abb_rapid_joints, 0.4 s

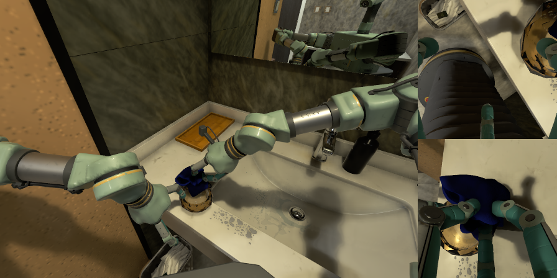R joints 110 39 -119 118 -111 37 -31, 508 -57 85, 32 54 -77, 39 -82 -42, 9, tips 0 -17 146, 9 6 148, -9 2 146. L joints 97 31 -102 131 -130 82 34, 407 49 36, 21 -23 -95, 66 -68 31, 120, tips 0 68 146, 59 -33 147, -59 -34 147. Torso joints 252. Base. Head -10 36. Camera 112 -16 503, 79 -14 -59, -17 -98 0
T_ROB_R: MoveAbsJ [110.4,39.2,-119.2,118.4,-110.6,36.7,-31.4], vmax, fine, tool0;
T_ROB_R: g_MoveTo 8.9;
T_ROB_R: Set_thumb [0.0,-16.8,146.3];
T_ROB_R: Set_index [8.8,6.4,148.0];
T_ROB_R: Set_middle [-9.4,2.2,145.8];
T_ROB_L: MoveAbsJ [97.4,30.7,-102.0,130.7,-129.6,81.9,34.4], vmax, fine, tool0;
T_ROB_L: g_MoveTo 119.9;
T_ROB_L: Set_thumb [0.0,68.2,146.5];
T_ROB_L: Set_index [59.0,-33.5,146.6];
T_ROB_L: Set_middle [-58.7,-34.0,146.6];
Set_torso [251.5];
Set_base [0.0,0.0,0.0];
Set_head [-10.0,36.0];

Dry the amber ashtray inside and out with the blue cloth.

T_ROB_R: MoveAbsJ [110.4,39.3,-119.2,118.4,-110.7,36.7,-31.5], vmax, fine, tool0;
T_ROB_R: g_MoveTo 0.0;
T_ROB_R: Set_thumb [0.0,-0.7,137.8];
T_ROB_R: Set_index [-13.9,-7.4,131.7];
T_ROB_R: Set_middle [11.5,-6.5,132.4];
T_ROB_L: MoveAbsJ [97.4,30.5,-102.1,130.4,-129.3,82.0,34.2], vmax, fine, tool0;
T_ROB_L: g_MoveTo 118.9;
T_ROB_L: Set_thumb [0.0,65.5,147.3];
T_ROB_L: Set_index [59.3,-33.6,146.5];
T_ROB_L: Set_middle [-59.0,-34.2,146.5];
